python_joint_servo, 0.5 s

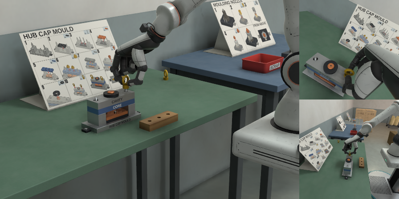R joints -16 5 122 3 16 8, 597 206 114, -1 23 -97, 100 4 0, 5, tips 24 47 155, 26 82 157, 9 64 89, -14 61 80, -31 60 72. Torso joints 489. Base. Camera -550 1365 608, 63 -71 -32, -75 -67 -1
arm.servo_j([-0.286, 0.092, 2.123, 0.058, 0.285, 0.140])
arm.gripper.move(0.005)
arm.move_thumb(0.024, 0.047, 0.155)
arm.move_index(0.026, 0.082, 0.157)
arm.move_middle(0.009, 0.064, 0.089)
arm.move_ring(-0.014, 0.061, 0.080)
arm.move_little(-0.031, 0.060, 0.072)
torso.move(0.489)
base.move(0.000, 0.000, 0.000)

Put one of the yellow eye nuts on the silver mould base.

arm.servo_j([-0.284, 0.104, 2.124, 0.075, 0.270, 0.129])
arm.gripper.move(0.000)
arm.move_thumb(0.026, 0.054, 0.151)
arm.move_index(0.027, 0.076, 0.154)
arm.move_ring(-0.014, 0.062, 0.079)
